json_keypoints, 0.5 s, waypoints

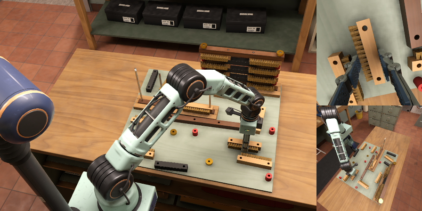R 465 -372 867, -1 0 -100, 100 0 -1, 39. Base. Camera -403 -382 2131, 60 26 -76, 27 -96 -11
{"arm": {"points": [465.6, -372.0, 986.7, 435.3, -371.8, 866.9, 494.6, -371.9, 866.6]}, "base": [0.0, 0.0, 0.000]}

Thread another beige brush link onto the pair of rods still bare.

{"arm": {"points": [486.2, -290.5, 1051.4, 460.5, -290.2, 931.6, 510.5, -291.0, 931.3]}, "base": [-0.1, 0.1, 0.000]}
